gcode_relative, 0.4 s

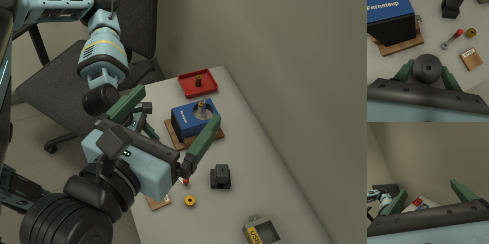R 438 -102 496, 57 82 -7, 82 -56 12, 110. L 393 127 25, 55 -18 -82, -29 -96 1, 69. Base. Camera 417 -403 884, 7 58 -81, 100 -6 4

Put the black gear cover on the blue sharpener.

T2 G91 G1 X1.0 Y1.7 Z26.9 A0.0 B0.0 C-0.3 S53.2
